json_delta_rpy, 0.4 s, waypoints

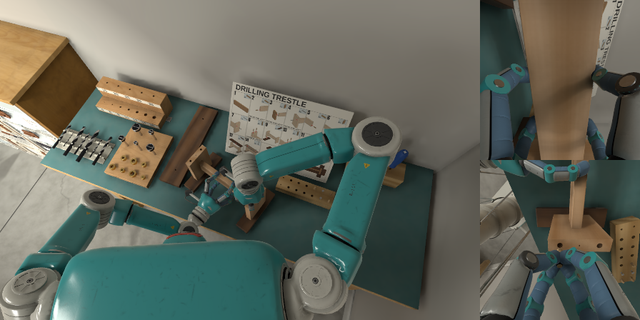R 292 -154 199, -1 -1 -100, 10 -100 0, 1, tips 0 -7 122, 6 0 122, 0 8 123, -8 0 123. L 397 -68 89, 78 -62 -2, 45 54 71, 78, tips 0 48 123, 44 0 123, 0 -43 122, -49 0 122. Base. Camera 28 -166 1025, 44 4 -90, -4 -100 -7

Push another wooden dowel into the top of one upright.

{"right": {"position": {"x": 0.4, "y": 0.2, "z": -9.5}, "rotation": {"roll": 0.0, "pitch": -0.1, "yaw": 0.0}, "grip": 0.00, "thumb": {"thumb_x": -1.0, "thumb_y": 20.0, "thumb_z": -14.0}, "index": {"index_x": -26.1, "index_y": 1.0, "index_z": -21.0}, "middle": {"middle_x": -3.0, "middle_y": -31.0, "middle_z": -26.0}, "ring": {"ring_x": 32.0, "ring_y": 1.0, "ring_z": -27.0}}, "left": {"position": {"x": 0.0, "y": 0.0, "z": 0.7}, "rotation": {"roll": 0.3, "pitch": 0.2, "yaw": 0.0}, "grip": 0.50, "thumb": {"thumb_x": 0.0, "thumb_y": -44.1, "thumb_z": -15.1}, "index": {"index_x": -60.2, "index_y": -4.0, "index_z": -36.1}, "middle": {"middle_x": 8.0, "middle_y": 56.9, "middle_z": -39.0}, "ring": {"ring_x": 54.0, "ring_y": -3.0, "ring_z": -26.0}}, "base": {"forward": -0.7, "left": 0.1, "turn_left": -0.1}}
